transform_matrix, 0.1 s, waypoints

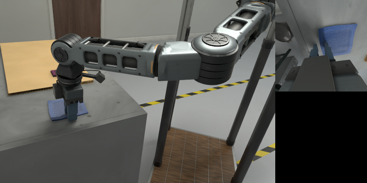R 675 -522 19, -9 -9 -99, -69 -71 12, 25. Camera 1194 -195 444, -85 -19 -49, -27 96 9
matrix: 0.715 -0.694 -0.086 0.675 -0.699 -0.709 -0.089 -0.522 0.001 0.124 -0.992 0.019; gripper: 0.025

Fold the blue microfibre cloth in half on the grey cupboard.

matrix: 0.707 -0.702 -0.087 0.676 -0.708 -0.701 -0.088 -0.521 0.001 0.124 -0.992 0.011
